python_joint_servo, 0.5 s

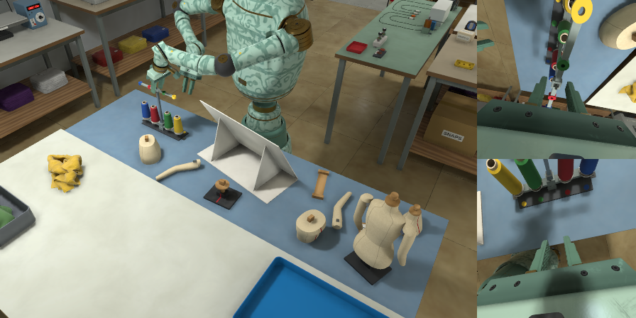R joints 41 74 -86 140 34 -71 -92, 303 -259 133, 41 12 -90, 27 -96 0, 28. L joints 76 -20 -75 50 89 -88 -162, 487 -216 238, 9 -33 -94, 96 27 0, 37. Torso joints 337. Base. Camera 1154 1203 1135, -47 -58 -66, -77 63 0
right.servo_j([0.709, 1.295, -1.510, 2.448, 0.599, -1.237, -1.602])
right.gripper.move(0.028)
left.servo_j([1.322, -0.352, -1.311, 0.875, 1.550, -1.529, -2.828])
left.gripper.move(0.037)
torso.move(0.337)
base.move(0.000, 0.000, 0.000)

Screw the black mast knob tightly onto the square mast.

right.servo_j([0.709, 1.294, -1.510, 2.448, 0.599, -1.239, -1.601])
left.servo_j([1.392, -0.320, -1.278, 0.979, 1.642, -1.669, -2.708])
